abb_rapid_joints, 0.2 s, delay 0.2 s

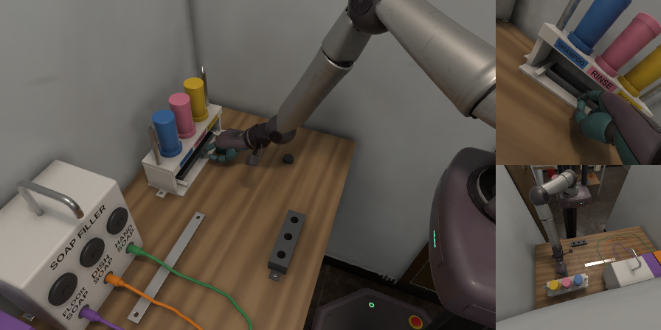R joints 36 80 17 82 -32 -28 -6, 648 -166 4, 26 0 -97, 97 1 26, 0, tips 33 79 95, 29 109 121, 5 40 64, -10 38 59, -22 37 55. Torso joints 820. Base. Camera 309 440 735, 27 -63 -73, -92 -39 0
MoveAbsJ [36.1,80.4,17.0,81.7,-31.7,-27.8,-6.4], vmax, fine, tool0;
g_MoveTo 0.0;
Set_thumb [33.2,78.6,94.7];
Set_index [28.9,109.2,121.4];
Set_middle [5.2,39.8,64.1];
Set_ring [-10.1,37.6,59.0];
Set_little [-22.2,37.5,54.5];
Set_torso [820.0];
Set_base [0.0,0.0,0.0];

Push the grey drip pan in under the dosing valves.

MoveAbsJ [35.7,80.6,17.1,80.9,-31.5,-27.3,-6.3], vmax, fine, tool0;
Set_thumb [33.2,78.5,94.6];
Set_index [28.6,112.1,120.4];
Set_middle [5.2,39.8,64.0];
Set_ring [-10.1,37.7,58.8];
Set_little [-22.0,37.7,54.0];
Set_base [-0.1,0.0,0.0];
